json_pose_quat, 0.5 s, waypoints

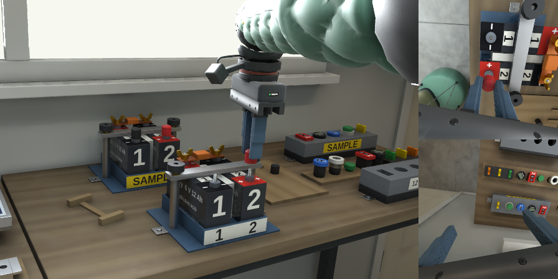R 660 -300 344, 0 0 -100, 0 100 0, 110. L 669 384 155, 0 0 -100, 86 -51 0, 20. Base. Camera 249 1045 400, 59 -76 -29, -78 -63 6
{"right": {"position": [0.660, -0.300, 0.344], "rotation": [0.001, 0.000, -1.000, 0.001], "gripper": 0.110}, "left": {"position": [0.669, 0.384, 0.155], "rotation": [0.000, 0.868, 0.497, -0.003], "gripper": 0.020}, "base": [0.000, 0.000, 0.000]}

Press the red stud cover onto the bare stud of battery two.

{"left": {"position": [0.669, 0.383, 0.154], "rotation": [0.000, 0.868, 0.497, -0.002], "gripper": 0.000}}
